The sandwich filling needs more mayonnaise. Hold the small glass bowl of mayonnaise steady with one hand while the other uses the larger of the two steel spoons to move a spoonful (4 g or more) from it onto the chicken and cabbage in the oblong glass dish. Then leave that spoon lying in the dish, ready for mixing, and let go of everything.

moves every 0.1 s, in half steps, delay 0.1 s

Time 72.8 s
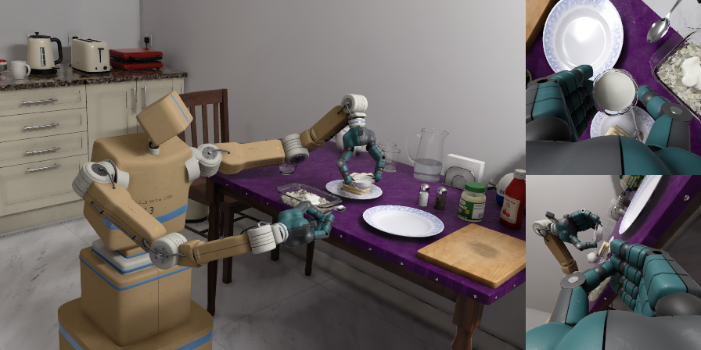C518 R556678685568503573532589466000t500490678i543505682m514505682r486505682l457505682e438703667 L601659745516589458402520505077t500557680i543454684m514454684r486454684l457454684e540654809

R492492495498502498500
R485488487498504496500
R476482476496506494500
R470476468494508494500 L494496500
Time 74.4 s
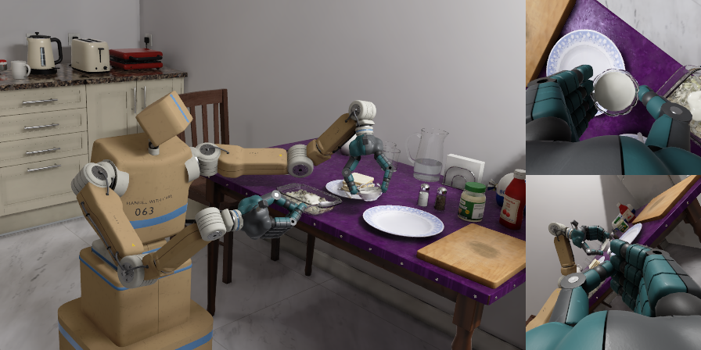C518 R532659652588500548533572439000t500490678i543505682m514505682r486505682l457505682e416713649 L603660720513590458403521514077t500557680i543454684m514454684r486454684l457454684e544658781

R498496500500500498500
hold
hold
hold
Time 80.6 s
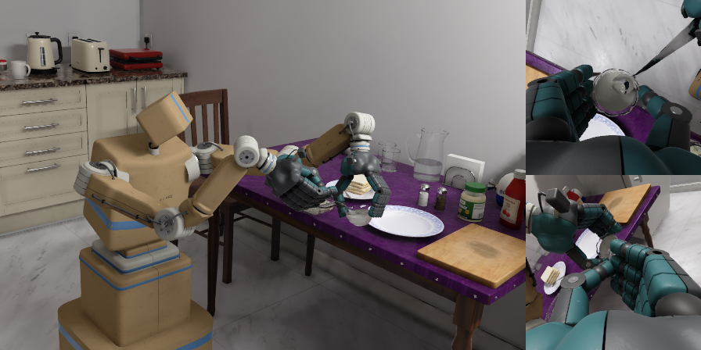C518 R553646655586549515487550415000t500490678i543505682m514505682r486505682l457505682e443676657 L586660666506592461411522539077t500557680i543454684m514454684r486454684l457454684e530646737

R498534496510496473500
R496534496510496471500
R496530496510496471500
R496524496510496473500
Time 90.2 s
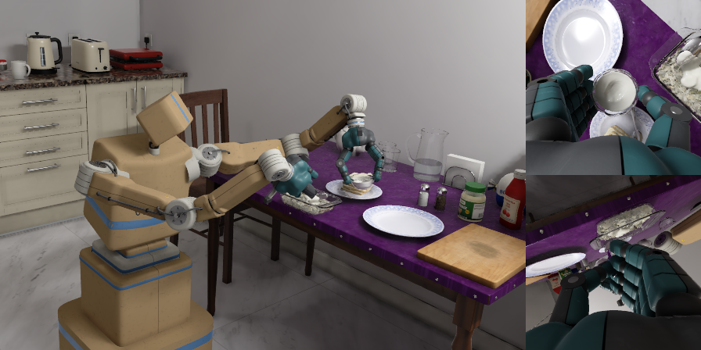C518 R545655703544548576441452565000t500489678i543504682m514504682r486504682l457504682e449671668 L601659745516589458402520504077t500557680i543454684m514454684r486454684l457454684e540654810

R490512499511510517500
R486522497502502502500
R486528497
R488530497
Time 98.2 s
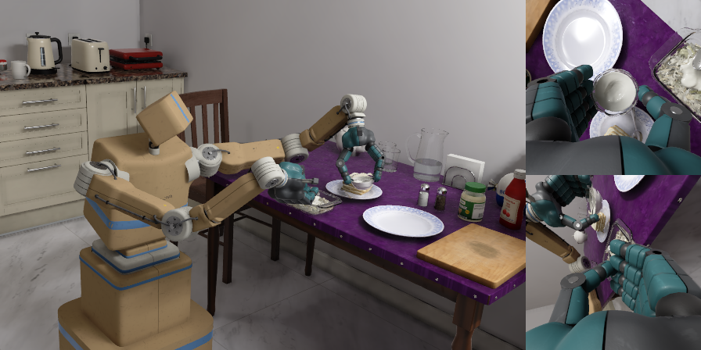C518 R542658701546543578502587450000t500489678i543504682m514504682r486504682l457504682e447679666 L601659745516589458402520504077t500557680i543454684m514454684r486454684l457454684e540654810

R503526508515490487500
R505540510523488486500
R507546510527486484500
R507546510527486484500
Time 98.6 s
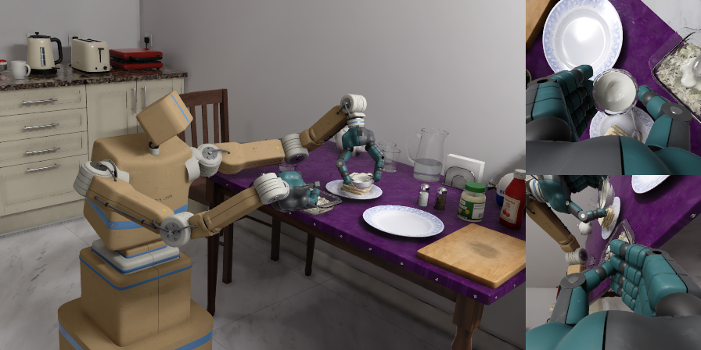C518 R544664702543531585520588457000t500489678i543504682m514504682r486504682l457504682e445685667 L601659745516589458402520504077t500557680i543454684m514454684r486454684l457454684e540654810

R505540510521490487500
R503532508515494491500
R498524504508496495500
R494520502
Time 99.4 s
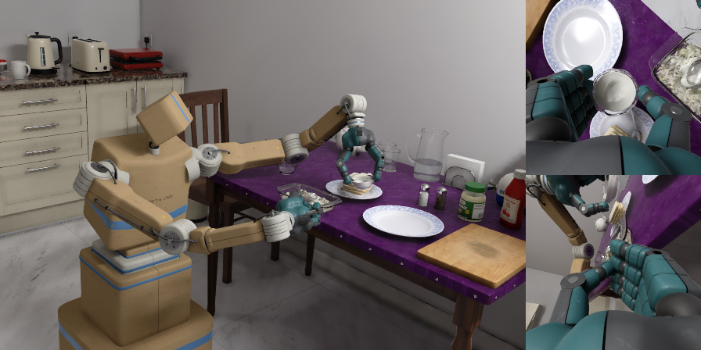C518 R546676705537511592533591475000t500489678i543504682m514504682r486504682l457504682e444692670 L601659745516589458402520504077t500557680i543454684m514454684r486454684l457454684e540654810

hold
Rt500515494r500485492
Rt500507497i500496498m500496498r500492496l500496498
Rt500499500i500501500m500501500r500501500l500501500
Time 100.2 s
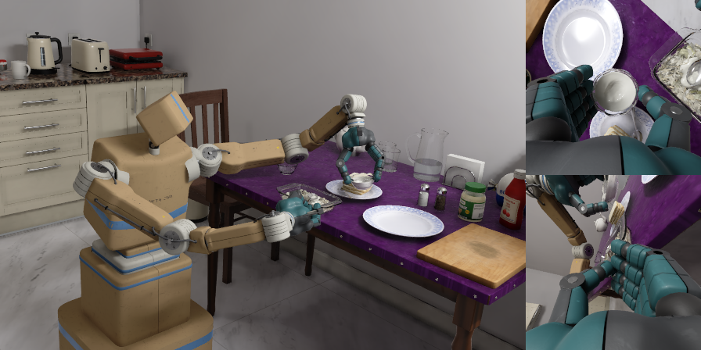C518 R546676704537512592532591475000t500488679i543506683m514506683r486506683l457506683e444692670 L601659745516589458402520504077t500557680i543454684m514454684r486454684l457454684e540654810

Rt500489500i500511500m500511500r500510499l500511500
Rt500481501i500515500m500515500r500511499l500515500
Rt500485502i500514501m500514501r500516501l500514501
Rt500492501r500510501
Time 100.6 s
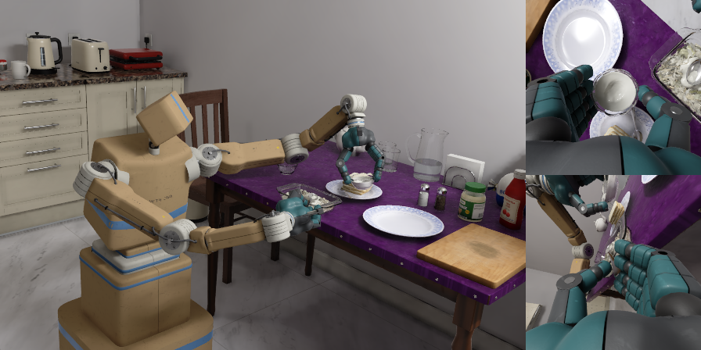C518 R546676704537512592532591475009t500480679i543515683m514515683r486515683l457515683e444692670 L601659745516589458402520504077t500557680i543454684m514454684r486454684l457454684e540654810

Rt500498501r500505501
hold
Ri500501500m500501500l500501500
hold
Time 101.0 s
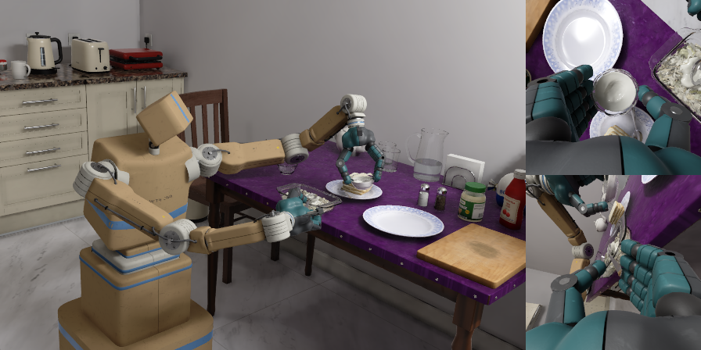C518 R546676704537512592532591475026t500472680i543524684m514524684r486524684l457524684e444692670 L601659745516589458402520504077t500557680i543454684m514454684r486454684l457454684e540654810

hold
hold
hold
hold
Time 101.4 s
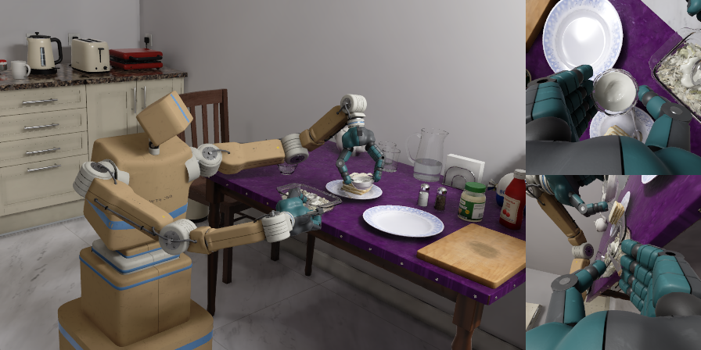C518 R546676704537512592532591475026t500472680i543524684m514524684r486524684l457524684e444692670 L601659745516589458402520504077t500557680i543454684m514454684r486454684l457454684e540654810

R494496500
R492496497
R489494489
R487494481
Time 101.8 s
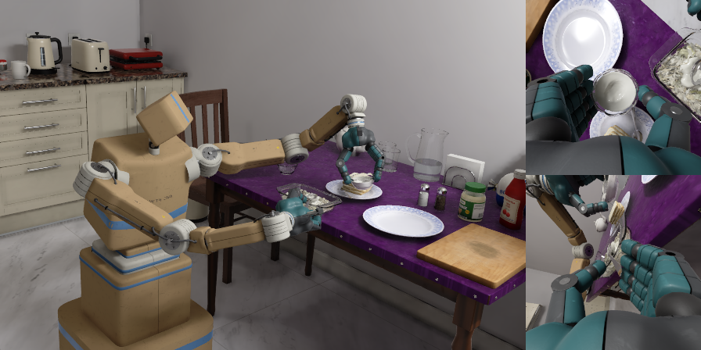C518 R545676704537512592532591475026t500472680i543524684m514524684r486524684l457524684e444692669 L601659745516589458402520504077t500557680i543454684m514454684r486454684l457454684e540654810

R484494475
R480492469
R474488466500502498500
R466482464500504498500
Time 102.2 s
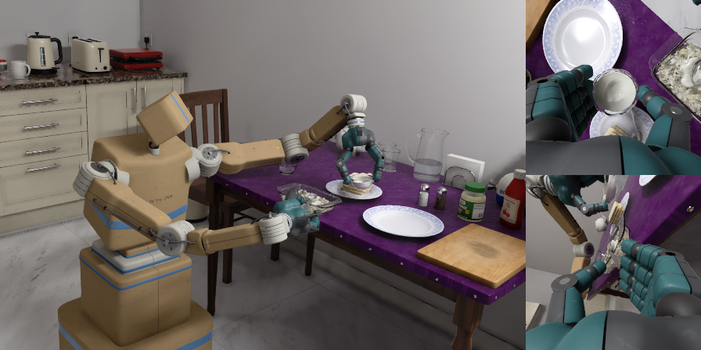C518 R543676698538512592532591475026t500472680i543524684m514524684r486524684l457524684e443692666 L601659745516589458402520504077t500557680i543454684m514454684r486454684l457454684e540654810

R456476467500508500500
R446468466500510500500
R444468470502512500500
R446468474502510500500
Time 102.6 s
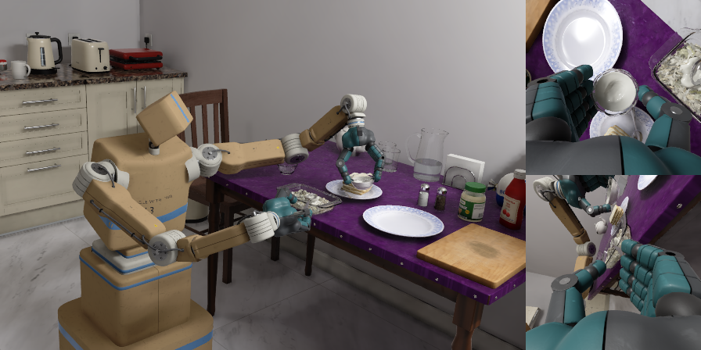C518 R535672690543512589531591473026t500472680i543524684m514524684r486524684l457524684e436699661 L601659745516589458402520504077t500557680i543454684m514454684r486454684l457454684e540654810

R457474481502508500500
R469480486500506498500
R484488493
R492494499
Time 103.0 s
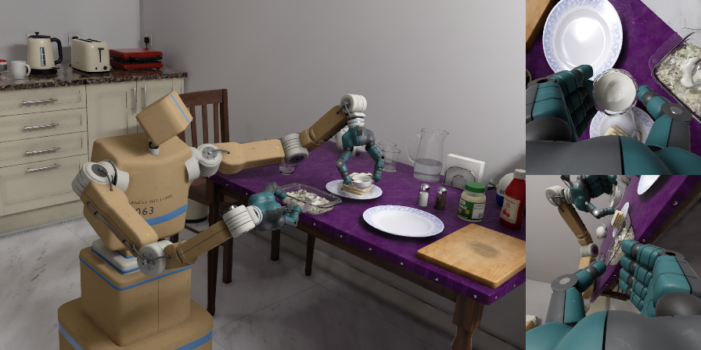C518 R526667686550512586529591471026t500472680i543524684m514524684r486524684l457524684e430706658 L601659745516589458402520504077t500557680i543454684m514454684r486454684l457454684e540654810

hold
hold
hold
R496496500
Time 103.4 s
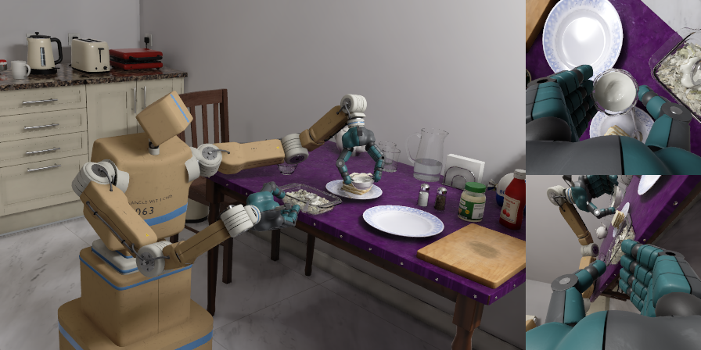C518 R526667685550512586529591471026t500472680i543524684m514524684r486524684l457524684e430706657 L601659745516589458402520504077t500557680i543454684m514454684r486454684l457454684e540654810

L496496502
R498492500
R498490500 L496498502
R496486500e502482502 Le501504492
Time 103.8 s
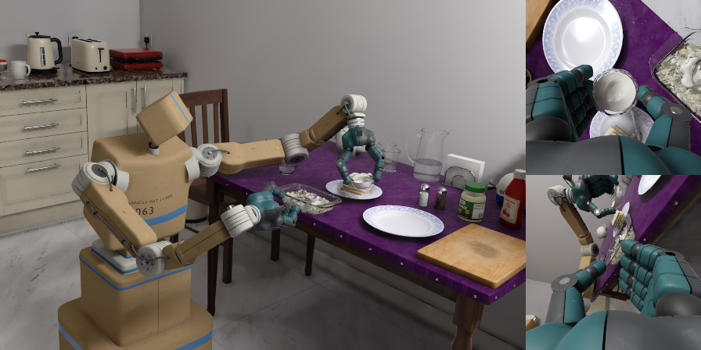C518 R526666685550512586529591471026t500472680i543524684m514524684r486524684l457524684e430706657 L601659745516589458402520504077t500557680i543454684m514454684r486454684l457454684e540654810

R496486500e500480504
R496482502e500476504 Le502500494
R496484500e502476504 Le501502492
R498478500e502472504 Le502500494
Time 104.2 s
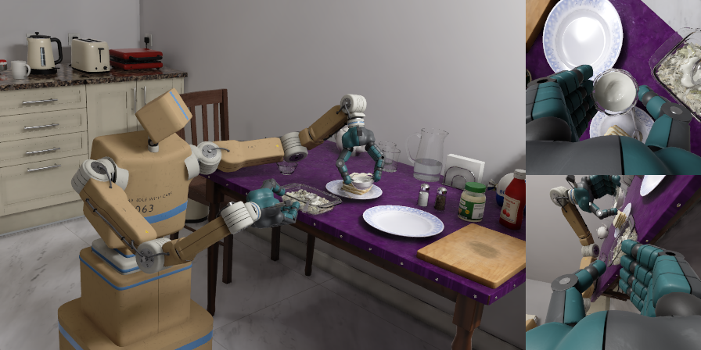C518 R525664685550512586529591471026t500472680i543524684m514524684r486524684l457524684e429703657 L601660745516589458402520504077t500557680i543454684m514454684r486454684l457454684e539653812

R496476500e502470504 Le502500494
R496474502e500466504 L496496502e500498494
R496472500e500464504 Le500496494
R498470500e500460504 Le500496496
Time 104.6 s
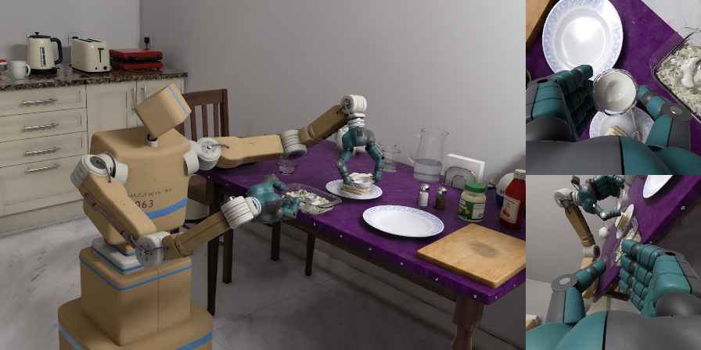C518 R525659685550512586529591471026t500472680i543524684m514524684r486524684l457524684e429697658 L601660745516589458402520504077t500557680i543454684m514454684r486454684l457454684e538651814

R498470500e500458504 Le500496496
R496466502e500454506 Le498496494
R496464500e500452506 Le498494494
R496464500e500450506 Le498494494
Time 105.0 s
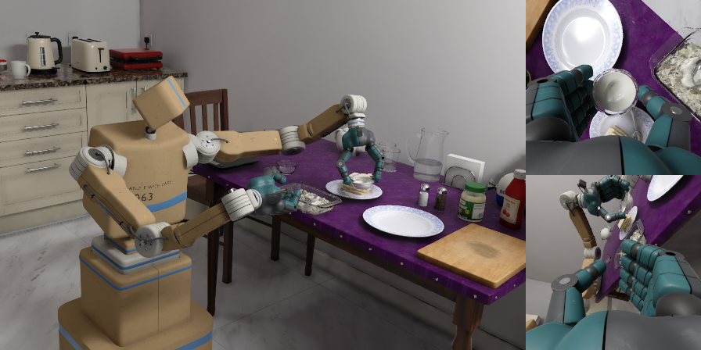C518 R525653685550511586529591471026t500472680i543524684m514524684r486524684l457524684e428689659 L601660745516589458402520504077t500557680i543454684m514454684r486454684l457454684e537647816

R496462500e500448506 Le498494494
R498460500e500444506 L496498502e498494494
R498458500e500442506 Le498494494
R496456500e500442506 Le497492492
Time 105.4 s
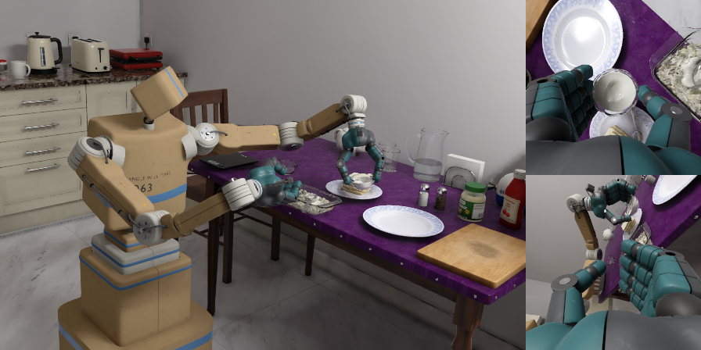C518 R525645685550511586529591471026t500472680i543524684m514524684r486524684l457524684e427680660 L601660745516589458402520504077t500557680i543454684m514454684r486454684l457454684e535644818

R496454500e500440506 Le497492490
R496454500e500438506 Le497492490
R496454502e500438506 Le495492490
R496452502e502436506 Le495492488
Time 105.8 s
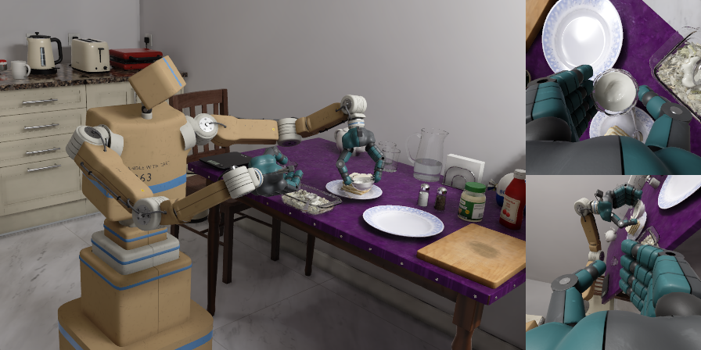C518 R525636685550511586529591471026t500472680i543524684m514524684r486524684l457524684e426668661 L601660745516589458402520504077t500557680i543454684m514454684r486454684l457454684e533640820

R496452500e502436506 Le495492488
R496450500e502434504 Le495492486
R496450500e502434504 Le495492486
R496452500e502436506 Le495492486
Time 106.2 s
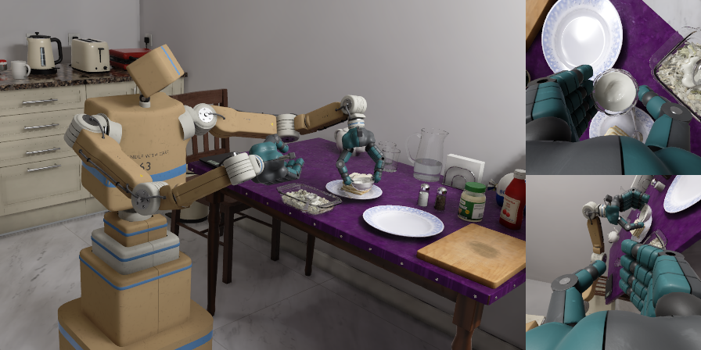C518 R525626685550511586529591471026t500472680i543524684m514524684r486524684l457524684e425656662 L601660745516589458402520504077t500557680i543454684m514454684r486454684l457454684e531636821

R496456500e502436506 Le495490486
R496456502e502436506 Le495490484
R496454502e502436506 Le495490484
R496454502e504436506 Le493490484
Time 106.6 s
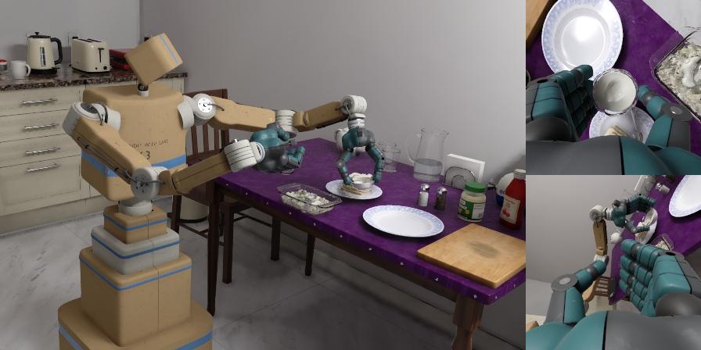C518 R526617685549511586529591471026t500472680i543524684m514524684r486524684l457524684e424645663 L601660745516589458402520504077t500557680i543454684m514454684r486454684l457454684e530632821

R496456500e502436506 Le493488484
R496454500e502434506 L494494502e493488482
R494454500e504434506 Le493488482
R494456502e504436506 Le493488480
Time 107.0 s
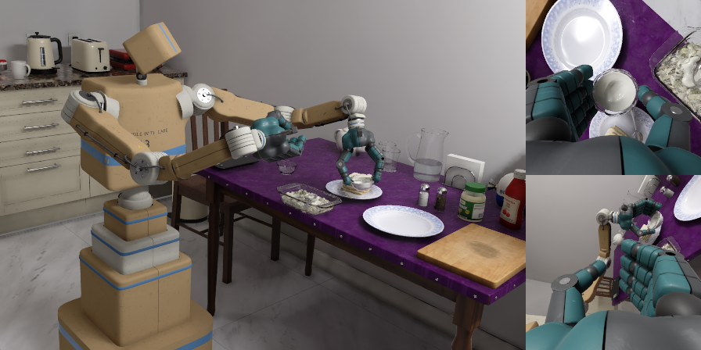C518 R526608685550511586529591471026t500472680i543524684m514524684r486524684l457524684e424633664 L601660745516589458402520504077t500557680i543454684m514454684r486454684l457454684e527628821

R496456502e504436506 Le493486480
R496456502e504434506 Le493486480
R494452500e504434504 Le493484480
R494454500e504436504 Le493484478
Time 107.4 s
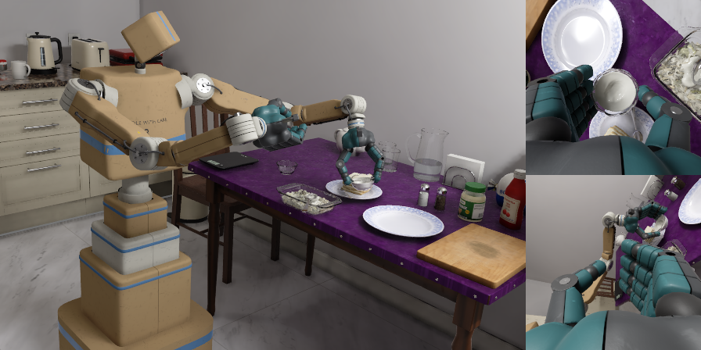C518 R526599685550511586529591471026t500472680i543524684m514524684r486524684l457524684e423622665 L601660745516589458402520504077t500557680i543454684m514454684r486454684l457454684e525624821

R494456500e504434504 Le493484478
R494456502e506434506 Le493482478
R494456502e506434506 Le493482478
R494458502e506436506 Le492482476
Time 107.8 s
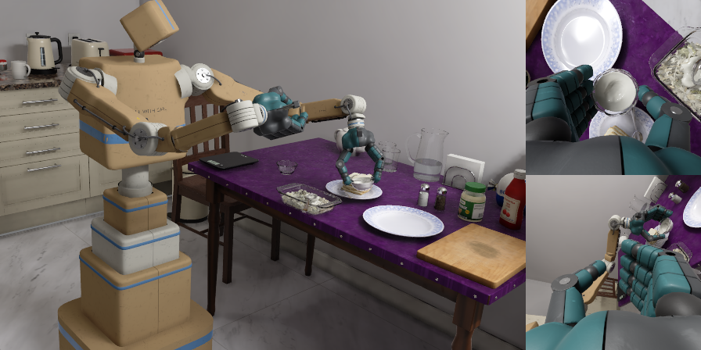C518 R526590685549511586530591471026t500472680i543524684m514524684r486524684l457524684e423612666 L601660745516589458402520504077t500557680i543454684m514454684r486454684l457454684e523620820

R494458502e506436506 Le494480476
R494460502e506436506 Le494480476
R494462502e506438506 Le494478476
R494464502e506440504 L494492502e494478476
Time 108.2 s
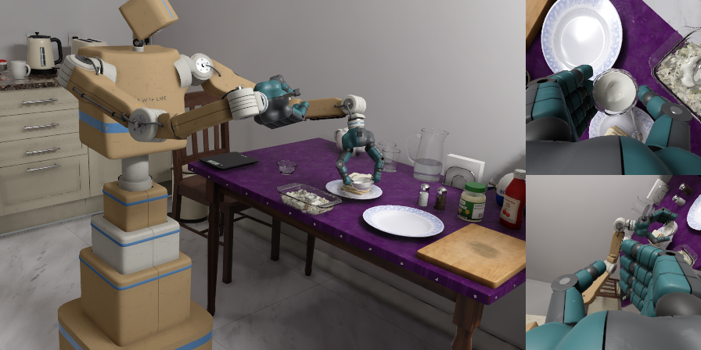C518 R526582685549511586529591471026t500472680i543524684m514524684r486524684l457524684e422602667 L601660745516589458402520504077t500557680i543454684m514454684r486454684l457454684e521615819

R494466500e506444504 Le496482476
R494468500e508448501 L496492500e498484476
R494468502e508450501 Le498486476
R494470502e508452503 Le499484478
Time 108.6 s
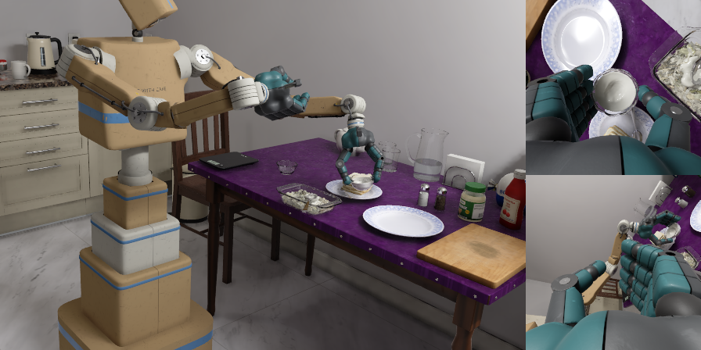C518 R526575685549511586529591471026t500472680i543524684m514524684r486524684l457524684e422593667 L600660745516589458402520504077t500557680i543454684m514454684r486454684l457454684e519611817

R492472503e506456504 Le499484478
R492476503e506458502 Le501486478
R494478502e508460503 Le501488478
R494480502e510462503
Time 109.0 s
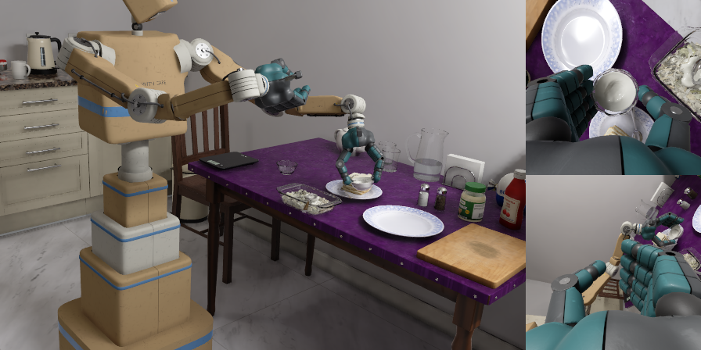C518 R526570685550511586529591471026t500472680i543524684m514524684r486524684l457524684e422588667 L601660745516589458402520504077t500557680i543454684m514454684r486454684l457454684e518608816

R494482502e508464501
R492484503e508468501
R492488503
R494490502 L496492502
